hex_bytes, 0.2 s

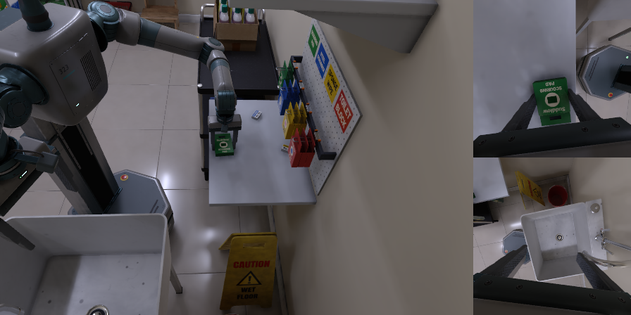R -349 568 286, 0 100 0, -29 0 -96, 128. L 7 958 826, 0 100 0, -99 0 -15, 78. Base. Camera 974, 5 78 62, 100 -7 0

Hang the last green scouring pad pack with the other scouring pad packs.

8008008008008008000007EA7ED7C981280381C694800800800
